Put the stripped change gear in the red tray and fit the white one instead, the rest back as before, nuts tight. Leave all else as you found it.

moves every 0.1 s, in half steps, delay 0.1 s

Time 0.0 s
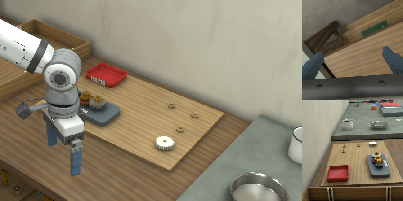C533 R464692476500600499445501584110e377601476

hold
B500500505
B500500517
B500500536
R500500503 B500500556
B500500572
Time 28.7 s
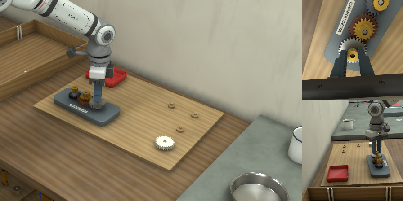C533 R475723588500600499494501600021e412619538

R500500500500388500500
R500500500500388500500
R500500500500390500500
R500500500500390500500
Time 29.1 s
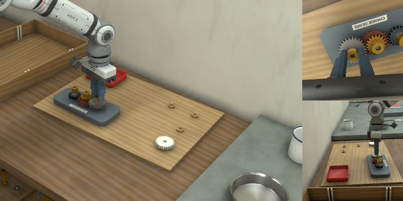C533 R475723588501600499422501562021e412619538

R500500500500390500500
R500500500500390500500
R500500500500388500500
R500500500500388500500
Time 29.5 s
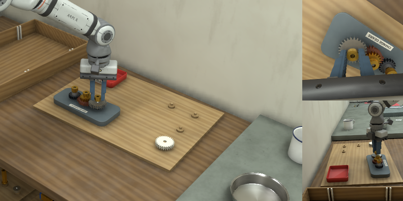C533 R475723588501600500401501485021e412619538

R500500500500390500500
R500500500499390501500
R500500500499388501500
R500500500500390500500
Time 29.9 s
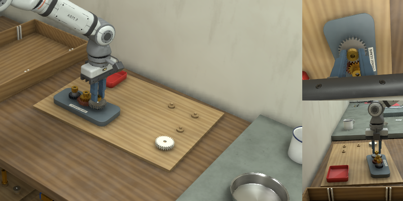C533 R475723588500600499445500417021e412619538

R500500500500400500500
R500500500500416500510
R500500500500450500506
hold
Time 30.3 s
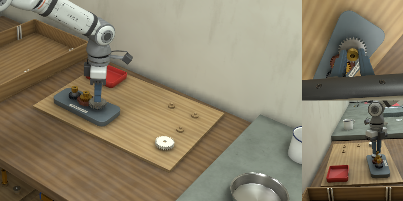C533 R475723588500600499509499400023e412619538

R500500500500498500500
hold
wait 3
R500498500500534500500
R500498500500572500500
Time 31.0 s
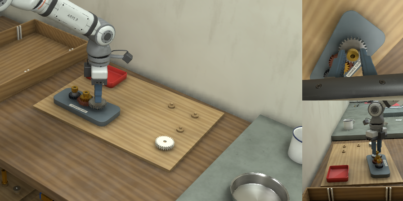C533 R475723588500600499512499401027e412619538

R501500499500594500500
R501500499500604500500
R500500500500610500500
R499498501500612500500
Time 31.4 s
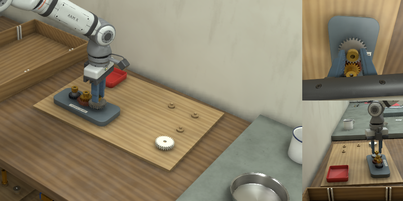C533 R476723588500600499450500413027e412619538

R500500500500612500500
R500500500500610500500
R500500500500610500500
R499498499500610500500
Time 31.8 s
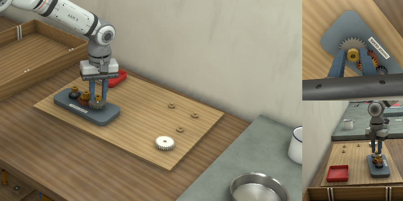C533 R476723588500600500402500479027e412619538

R499500499500610500500
R500500500500612500500
R500500500500612500500
R500500500500610500500
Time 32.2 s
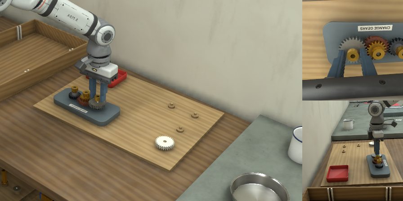C533 R476723588501600500425501566027e412619538

R500500500500610500500
R500500500500610500500
R500498500500610500500
R500498500500612500500
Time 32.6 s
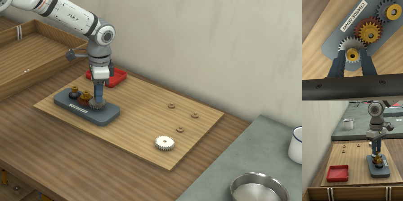C533 R476723588501600499488501599027e412619538

R500500500500612500500
R500500500500610500500
R500500500500610500500
R500498500500610500500
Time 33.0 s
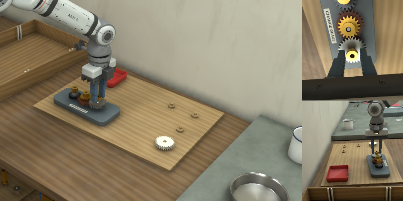C533 R476723588500600499565501576027e412619538

R500500500500610500500
R500500500500610500500
R499500499500600500500
R499498499499584499500
